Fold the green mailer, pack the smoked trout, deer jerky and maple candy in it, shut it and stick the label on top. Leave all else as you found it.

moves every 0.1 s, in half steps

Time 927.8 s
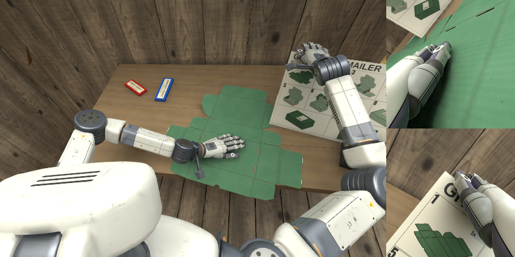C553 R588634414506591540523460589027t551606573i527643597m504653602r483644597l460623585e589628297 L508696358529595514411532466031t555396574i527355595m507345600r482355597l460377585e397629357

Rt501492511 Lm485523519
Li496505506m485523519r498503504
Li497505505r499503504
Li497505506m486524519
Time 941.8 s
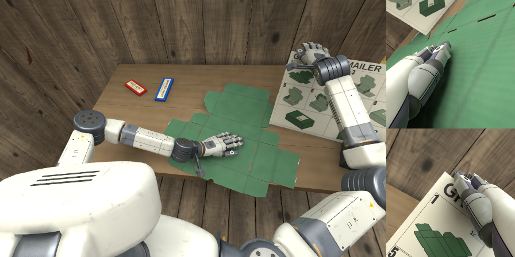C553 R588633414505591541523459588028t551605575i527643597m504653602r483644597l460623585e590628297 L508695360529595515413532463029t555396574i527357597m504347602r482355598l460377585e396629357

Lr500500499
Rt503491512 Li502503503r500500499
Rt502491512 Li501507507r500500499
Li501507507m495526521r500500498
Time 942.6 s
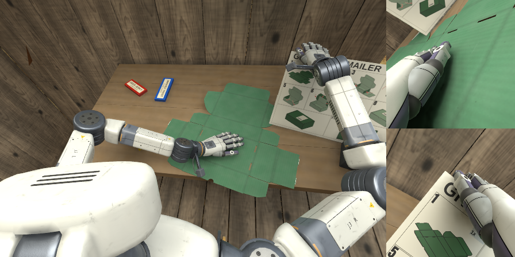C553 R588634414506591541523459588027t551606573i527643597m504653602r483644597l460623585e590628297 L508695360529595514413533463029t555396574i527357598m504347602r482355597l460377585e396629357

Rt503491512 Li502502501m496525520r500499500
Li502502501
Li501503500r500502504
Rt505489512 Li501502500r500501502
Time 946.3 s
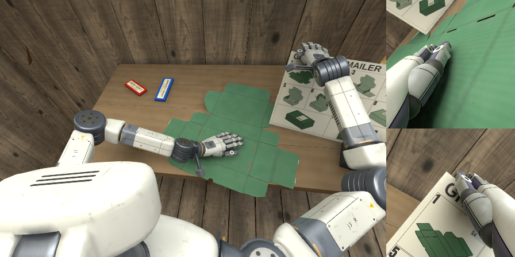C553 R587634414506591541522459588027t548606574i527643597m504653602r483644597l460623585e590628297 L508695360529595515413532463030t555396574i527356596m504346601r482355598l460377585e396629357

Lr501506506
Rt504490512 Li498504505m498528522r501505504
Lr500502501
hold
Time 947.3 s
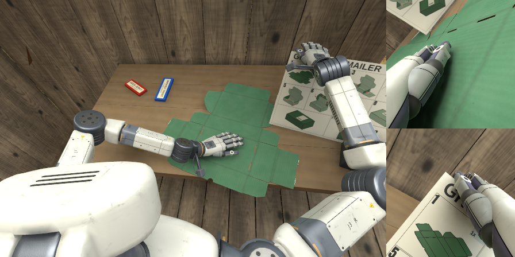C553 R587633414506591541522459588027t550606575i527643597m504653602r483644597l460623585e590628297 L508695360529595514413532463030t555396574i527357597m504346602r482355598l460377585e396629357

Rt506489512
Lm498527521
Rt504489512
Rt505489512
hold
Rt504489512
Rt505489512
Li499504505
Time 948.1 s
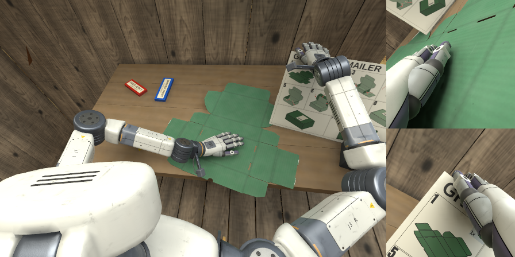C553 R588634414505591541523459588028t552605574i527643597m504653602r483644597l460623585e590628297 L508695360529595515413532463030t555396574i527357597m504347602r482355598l460377585e396629357

Rt504489512 Lm499527522
Rt504489512
Li499504504
Rt503491511 Li499503504
Li499504504
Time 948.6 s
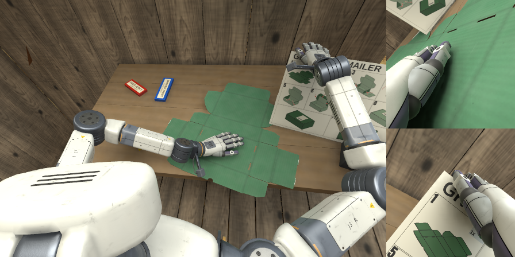C553 R588634414505591541523459588028t553605574i527643597m504653602r483644597l460623585e590628297 L508695360529595515413532463030t555396574i527356597m504346602r482355598l460377585e396629357

Li499503504
hold
Li499503503
Li499504504m498528522
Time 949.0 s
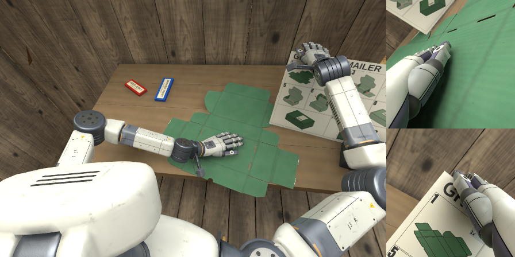C553 R588634414505591541523459588028t552605574i527643597m504653602r483644597l460623585e590628297 L508695360529595515413532463030t555396574i527356597m504346602r482355598l460377585e396629357

Li499505505
Li499503503
hold
Li499503502m499527521
Rt503491510 Li499503502r500501501
Li499503501m499526520
Rt504491510 Li499502500
Rt504492510 Li499501500m498526520
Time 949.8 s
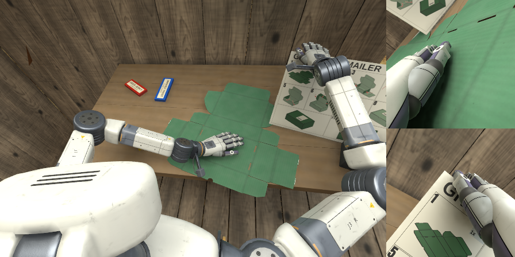C553 R588634414505591541523459588028t552605573i527643597m504653602r483644597l460623585e590628297 L508695360529595514413532463030t555396574i527356597m505347602r483355598l460377585e396629357

Li499501500r500501501
Rt502492510 Li500500499
Rt501492511 Li500501500
Li500499499m498528522r500502502
Rt501493511 Li500503504
Rt500493511 Lr500502503
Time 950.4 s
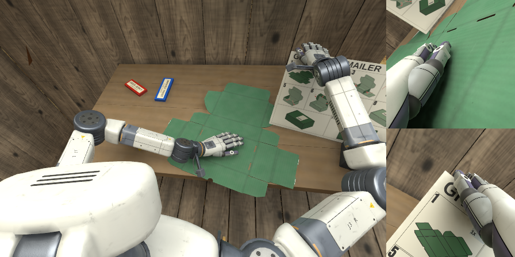C553 R588634414505591541522459588027t551606573i527643597m504653602r483644597l460623585e590628297 L508696360529595515413532462030t555396574i526356595m505346601r483355597l460377585e396629357

Li500502503
Rt501492511 Li501499499m498529523
Rt501491511 Li501499500
Rt502491512 Li500500501
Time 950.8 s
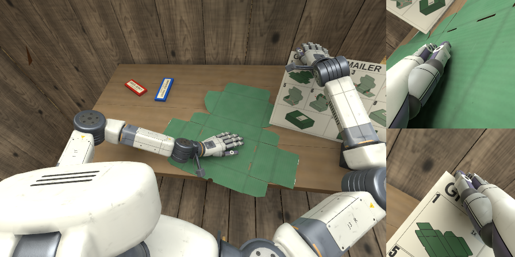C553 R587634414506591541522459588027t549606573i527643597m504653602r483644597l460623585e590628296 L507696360528595515413532462031t555396574i527355594m505346601r483354597l460377585e396629357

Li500503504r499503503
Li500502503
Rt501491512 Li500502503m498528523r499502502
Rt502490512
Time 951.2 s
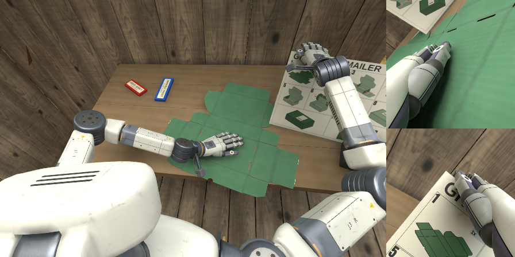C553 R587634414506591541522459588027t550606573i527643597m504653602r483644597l460623585e590628296 L507695360529595515413532462031t555396574i527355596m505346601r482355597l460377585e396629357

Lr500503503
Rt504490513 Li500503503
Rt503490512 Lm498529523
Rt502490512
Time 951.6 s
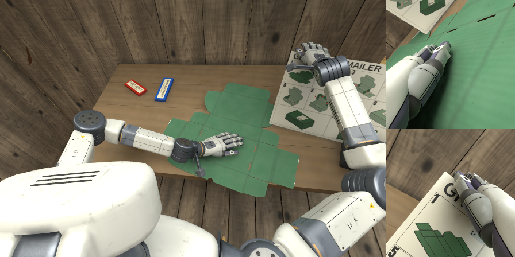C553 R587634414506591541522459588027t550606574i527643597m504653602r483644597l460623585e590628297 L508695360529595515413532462030t555396574i527356596m505346601r482355597l460377585e396629357

Rt501491512
Rt503490512
Rt502491512 Li499503503
Li499503504r499502503
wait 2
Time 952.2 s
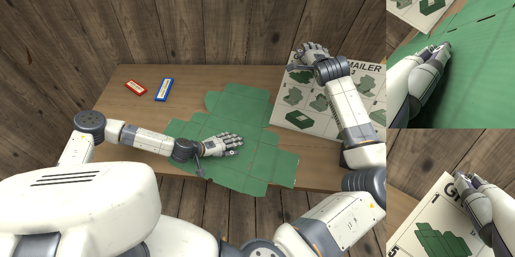C553 R588634414506591541522459588027t550606574i527643597m504653602r483644597l460623585e590628297 L508695360529595515413532462030t555396574i527356596m504346601r482355598l460377585e396629357

Rt501491512 Li500503503m498529522
Li500504504
Li500503503m498528522r500503503
Rt502491512 Li500503503
Rt503490512 Lr500502502
Rt504490511 Lr500502501
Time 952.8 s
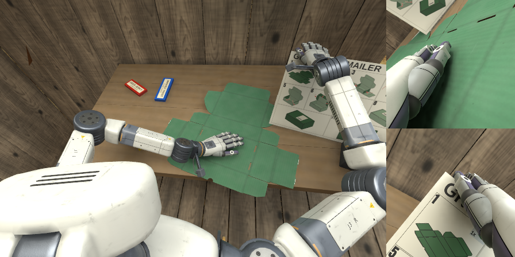C553 R587633414506591541522459588027t550606575i527643597m504653602r483644597l460623585e590628297 L508695360529595515413532462030t555396574i527356596m504347602r482355598l460377585e396629357

Li500503504
R509560508t504490512
R507546507t503491512 Lr500503503
R506532509t502491512 L497538505
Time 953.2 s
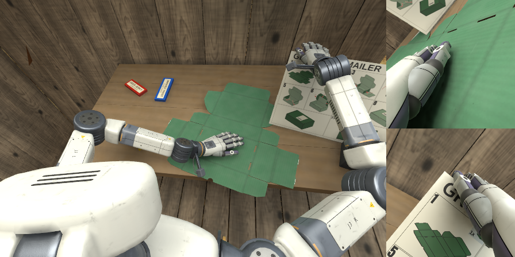C553 R588633414506591540522460589028t552605575i527643597m504653602r483644597l460623585e590628297 L508695360529595515413532463030t555396574i527356597m504347602r482356597l460377585e396629357

R506520509t503490511 Li500503503
R506510509t504490510
R506500509
R505492508t504495505 Lr500502503
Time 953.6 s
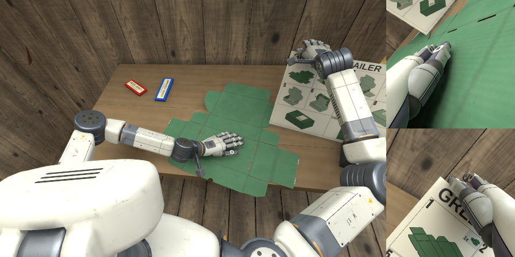C553 R588630415507593537522463590035t552598583i527643597m504653602r483644597l460623585e589626299 L508695361529594515413533463030t555396574i527356596m505347602r482356598l460377585e395630357

R501482506t502498502 Li500503504
R501478506t503500499 Lr500503504
R501484506t502504495 Li499504504r500501502
Rt501506492
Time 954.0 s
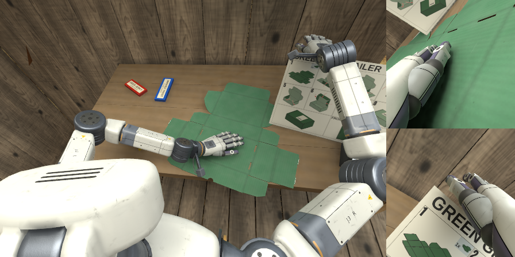C553 R588626415508593536521464591035t555598582i527643597m504653602r483644597l460623585e588624301 L508695361529594515413533463030t555396574i527356597m505347602r483355598l460377585e395630357

Rt500505493
Rt500503495 Lm497528522r499500501
hold
hold
Lr500502502
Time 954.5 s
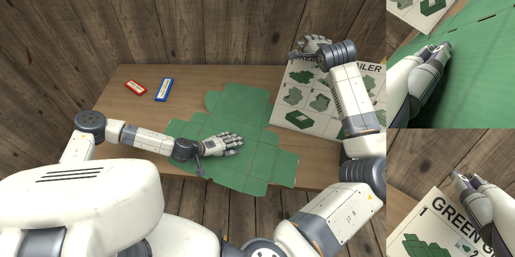C553 R588626415508593535521464591030t556604575i527643597m504653602r483644597l460623585e588624301 L508695361529594515413533463030t555396574i527357597m505347602r482355598l460377585e395630357

R505508508 Lr500501501
R505510510 Lr500502501
R505510510 Lr500501500
Lm496528521r500500499
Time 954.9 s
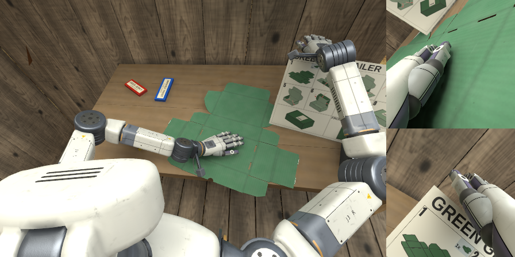C553 R589627415508593535521464591030t556604575i527643597m504653602r483644597l460623585e587624301 L508695361529594515413533463030t555396574i527357597m505347602r482356598l460377585e395630357

Lr500500499
R501506506 Lr500500499
Li499503504r500500499
Lr500500498
Lr500499497
Lm496527521r500499496
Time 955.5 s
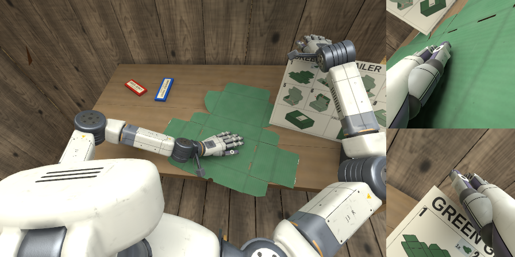C553 R589627415508593535521464591030t556604575i527643597m504653602r483644597l460623585e587624301 L508695361529594515413533463030t555396574i527356597m504347602r482355598l460377585e395630357

Li499503503r500498495
Li499503503r500497494
Lr500500501
Li499504504r500502504
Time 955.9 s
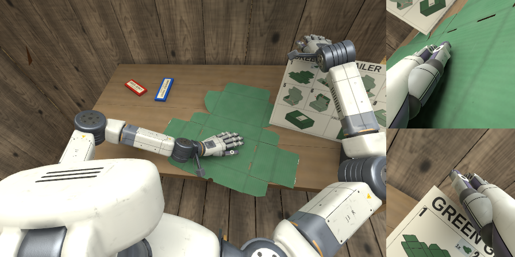C553 R589627415508593535521464591030t556604575i527643597m504653602r483644597l460623585e587624301 L508696361529594515413533463030t555396574i526356596m504346601r482353594l460377585e395630357

Lm497527522r500502504
Lr500501502
hold
Li500504505r500501500
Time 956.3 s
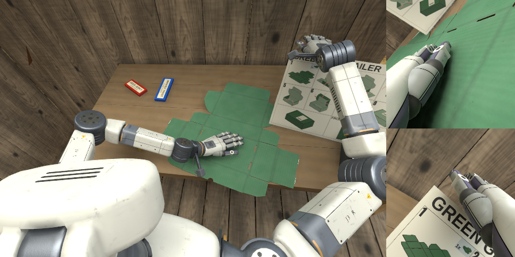C553 R589627415508593535521464591030t556604575i527643597m504653602r483644597l460623585e587624301 L508696361529594515413533463030t555396574i526356596m504346601r482354596l460377585e395630357

Lr500500499
Lr500501501
Li500505506m497528523
hold
Lm497529523
Li500504505m497528522r500501502
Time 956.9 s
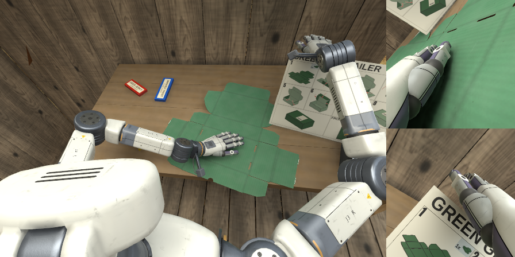C553 R589627415508593535521464591030t556604575i527643597m504653602r483644597l460623585e587624301 L508696361529594515413533463030t555396574i527356596m504346601r482354596l460377585e395630357

Li500504504
Lm497529522r500501501
Li499505505r501504504
Li499505505r500501501
hold
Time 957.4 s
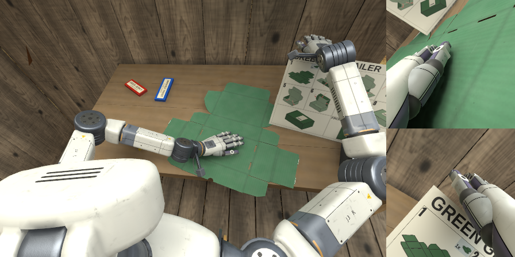C553 R589627415508593535521464591030t556604575i527643597m504653602r483644597l460623585e587624301 L508695361530594515413533463029t555396574i527357597m504347602r482356599l460377585e395630357

Lr500500499
Lr500500499
Lr500500498
Lm497527521r500500498
Lr500500498
Lr500500497
Lr500499496
Lr500501498
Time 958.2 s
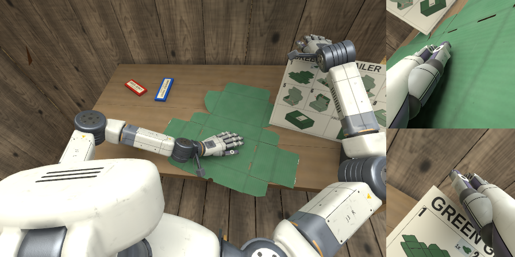C553 R589627415508593535521464591030t556604575i527643597m504653602r483644597l460623585e587624301 L508695361530594515413533463030t555396574i527357597m504347602r482355596l460377585e395630357

Lr500500499
Lr500501502
hold
Li500504505r500501503
hold
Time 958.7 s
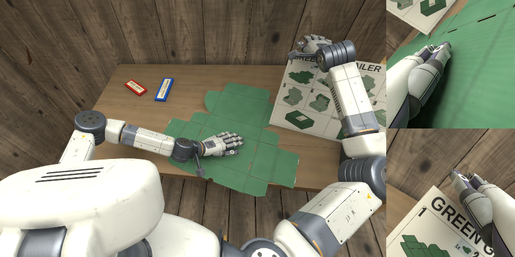C553 R589627415508593535521464591030t556604575i527643597m504653602r483644597l460623585e587624301 L508695361530594515413533463030t555396574i527357597m504347602r482356597l460377585e395630357

hold
Lr500500501
hold
Lr500500501
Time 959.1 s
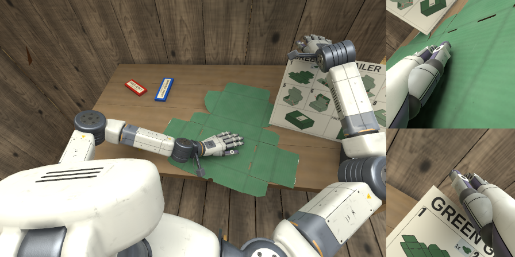C553 R589627415508593535521464591030t556604575i527643597m504653602r483644597l460623585e587624301 L508695361530594515413533463030t555396574i527356597m504347602r482355597l460377585e395630357

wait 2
Li499504504r500500499
Lm497527521r500501500
Lr500499499
hold
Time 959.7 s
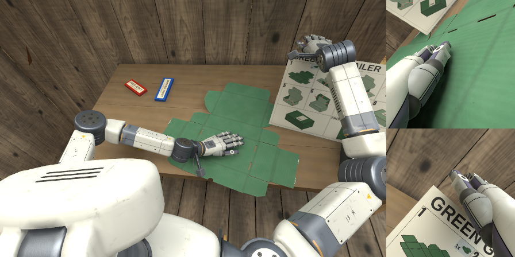C553 R589627415508593535521464591030t556604575i527643597m504653602r483644597l460623585e587624301 L508695361530594515413533463030t555396574i527356597m504347602r482355598l460377585e395630357

Lr500499498
Lr500500498
hold
Lr500500498
Lr500500498
Li500505505r500499497
Lr500498496
Lm497527521r500498495
Lr500498495
Li499505506r499497493
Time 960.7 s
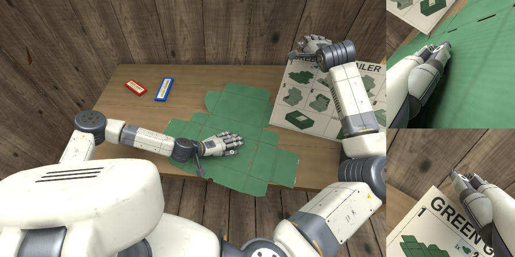C553 R589627415508593535521464591030t556604575i527643597m504653602r483644597l460623585e587624301 L508696361529594515413533463030t555396574i527357596m504346601r483354597l460377585e395630357

Lm497526522r499497493
Lr500499497
Lr500502503
Lr500501503
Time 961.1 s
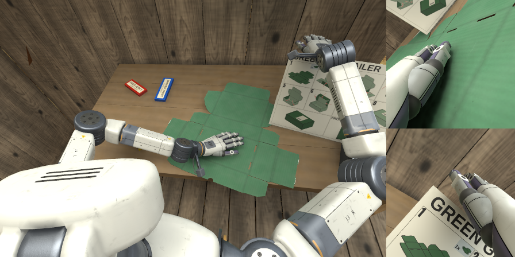C553 R589627415508593535521464591030t556604575i527643597m504653602r483644597l460623585e587624301 L508696361529594515413533463031t555396574i527356596m504346601r482352592l460377585e395630357

Lr500502504
Lm497527522r500502503
hold
Li500506507
Lm497527521
Lr501501501
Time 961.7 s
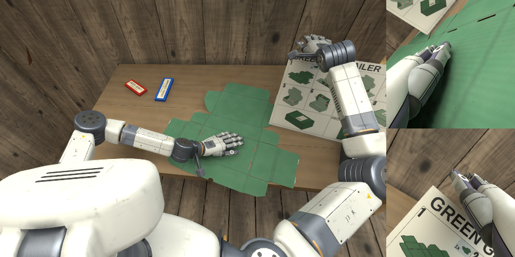C553 R589627415508593535521464591030t556604575i527643597m504653602r483644597l460623585e587624301 L508696361530594515413533463030t555396574i527356597m504346602r482355596l460377585e395630357

Li499506506m496526520
Li499507507r500501502
Li499506506r500501502
hold
Lm497526521
hold
Li500506506
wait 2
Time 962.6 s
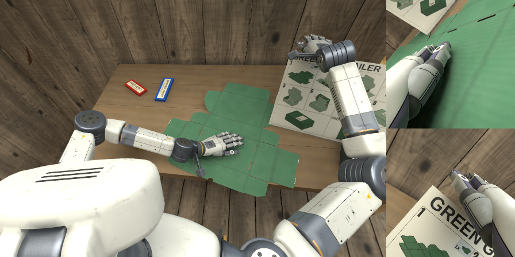C553 R589627415508593535521464591030t556604575i527643597m504653602r483644597l460623585e587624301 L508696361529594515413533463030t555396574i527356596m504346601r482355597l460377585e395630357

Lr501501501
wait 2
Lm496527522r500501500
Li499506507
Lr500501501
Lm496527522r500501501
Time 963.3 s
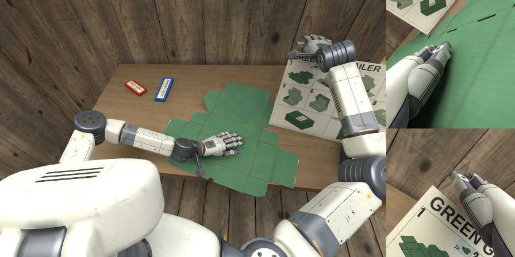C553 R589627415508593535521464591030t556604575i527643597m504653602r483644597l460623585e587624301 L508696361529594515413533463030t555396574i527356596m504346601r482355596l460377585e395630357

hold
Lr500502502
Lr500501501
hold
Li500506506
Lm497527522
Li500507506
Lr500501502
Lm497528522
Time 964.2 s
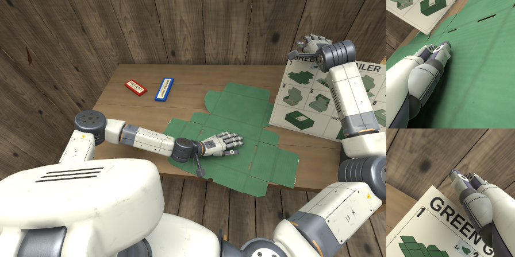C553 R589627415508593535521464591030t556604575i527643597m504653602r483644597l460623585e587624301 L508696361529594515413533463030t555396574i527357596m504346601r482355597l460377585e395630357

Li500506506r501502503
Li500505506
hold
Li499506507r500502502
Li499507507
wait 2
Li499507507
Lm496527521
Lr500501502
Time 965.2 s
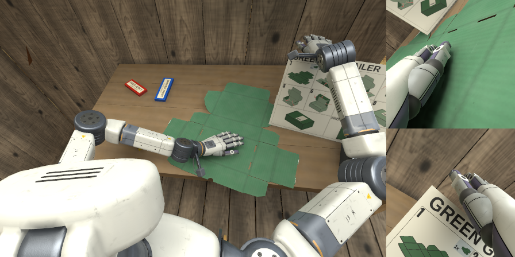C553 R589627415508593535521464591030t556604575i527643597m504653602r483644597l460623585e587624301 L508695361530594515413533463029t555396574i527357597m504347602r482355598l460377585e395630357

Li499507508
Lr500501501
Li500506507
Lr500502502
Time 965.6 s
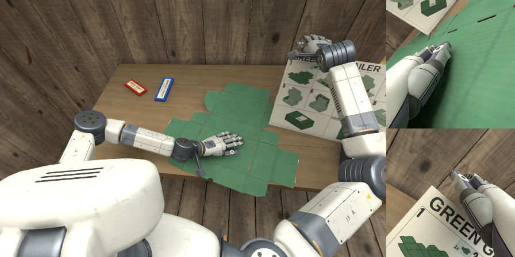C553 R589627415508593535521464591030t556604575i527643597m504653602r483644597l460623585e587624301 L508695361530594515413533463029t555396574i527357597m504347602r482356599l460377585e395630357

Li500505506r500501500
hold
Li500506506m497526520r500500499
hold
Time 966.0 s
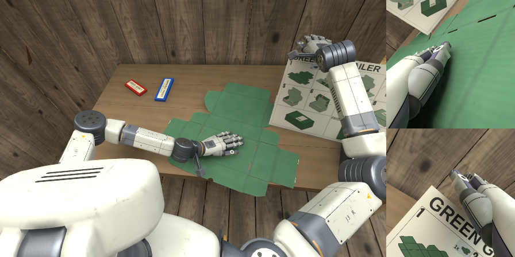C553 R589627415508593535521464591030t556604575i527643597m504653602r483644597l460623585e587624301 L508695361530594515413533463029t555396574i527357598m504347603r482356599l460377585e395630357

Li500505505r500500499
Lm497525520r500500498
Lr500500498
Li499505504r500500498
Lm496525520r500499497
Lr500498496
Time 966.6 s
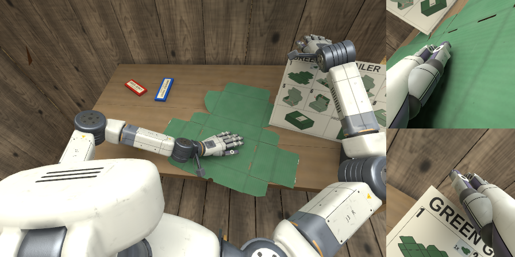C553 R589627415508593535521464591030t556604575i527643597m504653602r483644597l460623585e587624301 L508695361529594515413533463029t555396574i527357597m504347602r482355597l460377585e395630357

Li500506506r499497495
Lm497525520r499497494
Lr499496493
Lr499496492
Lr500497495
Li499506507r500499499
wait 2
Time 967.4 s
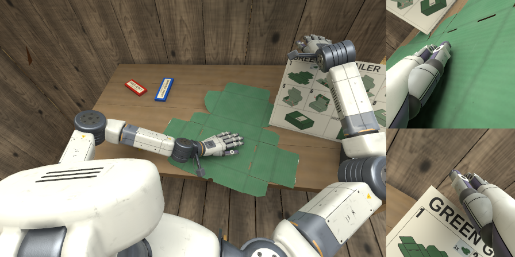C553 R589627415508593535521464591030t556604575i527643597m504653602r483644597l460623585e587624301 L508696361529594515413533463030t555396574i527356596m504346601r482353595l460377585e395630357

Li500506507r500501500
Lr500501501
Lr500502502
Li500506506
Li500505506m496526521
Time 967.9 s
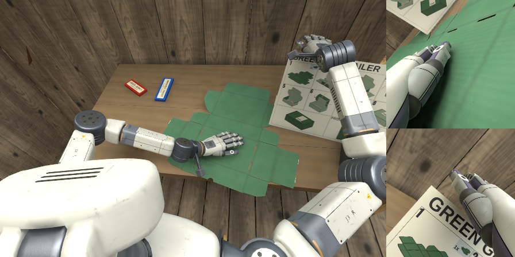C553 R589627415508593535521464591030t556604575i527643597m504653602r483644597l460623585e587624301 L508696361530594515413533463030t555396574i527356597m504346601r482354596l460377585e395630357

hold
hold
Lr500501501
Li499506506
